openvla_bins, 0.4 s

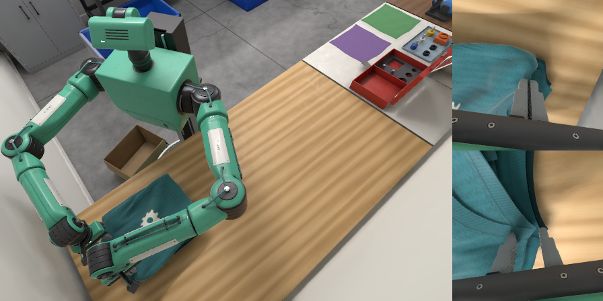R -458 341 1007, 16 44 88, -76 63 -18, 32. L -312 395 882, 6 52 86, -78 56 -28, 2. Base. Camera 1900, -7 -51 -86

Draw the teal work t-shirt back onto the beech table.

132 125 129 128 128 128 36 128 128 128 128 128 128 1 128 128 128
